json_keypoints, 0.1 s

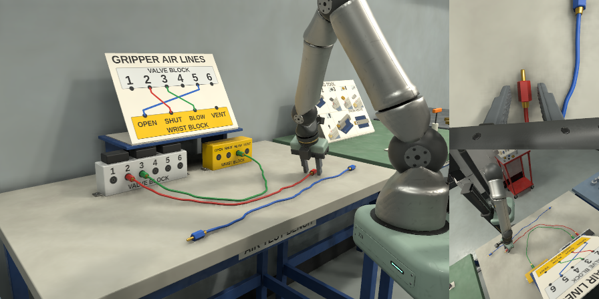R 100 -412 896, -30 -30 -91, -71 71 0, 36. Base. Camera 594 714 1262, -17 -96 -24, -99 17 0
{"arm": {"points": [135.5, -376.7, 1005.2, 119.8, -432.2, 896.3, 80.2, -392.5, 896.3]}, "base": [0.0, 0.0, 0.000]}

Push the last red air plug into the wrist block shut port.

{"arm": {"points": [135.6, -376.7, 1005.3, 107.1, -419.4, 896.4, 93.0, -405.2, 896.4]}}
